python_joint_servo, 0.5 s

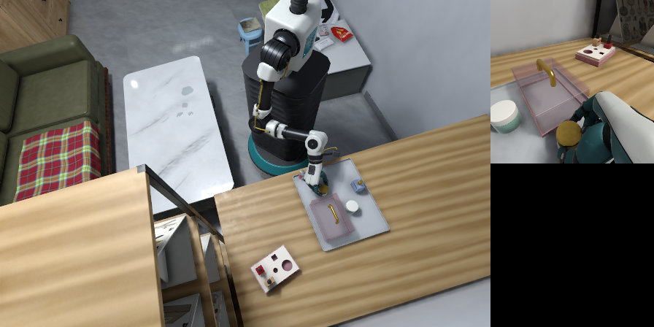R joints -2 22 113 -20 -80 108, 444 -424 44, 56 0 -83, 0 -100 0, 23, tips 15 19 124, 15 71 125, 6 43 72, -10 40 64, -21 39 58. Torso joints 289. Base. Camera 473 -872 1141, -33 29 -90, 80 58 -10
arm.servo_j([-0.031, 0.379, 1.970, -0.348, -1.395, 1.891])
arm.gripper.move(0.023)
arm.move_thumb(0.015, 0.019, 0.124)
arm.move_index(0.015, 0.071, 0.125)
arm.move_middle(0.006, 0.043, 0.072)
arm.move_ring(-0.010, 0.040, 0.064)
arm.move_little(-0.021, 0.039, 0.058)
torso.move(0.289)
base.move(0.000, 0.000, 0.000)

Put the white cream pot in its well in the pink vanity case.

arm.servo_j([0.064, 0.549, 2.137, -0.175, -1.648, 1.865])
arm.gripper.move(0.008)
arm.move_thumb(0.016, 0.029, 0.122)
arm.move_index(0.016, 0.062, 0.123)
arm.move_middle(0.006, 0.044, 0.066)
arm.move_ring(-0.010, 0.041, 0.059)
arm.move_little(-0.021, 0.040, 0.054)
base.move(0.000, 0.000, 0.001)
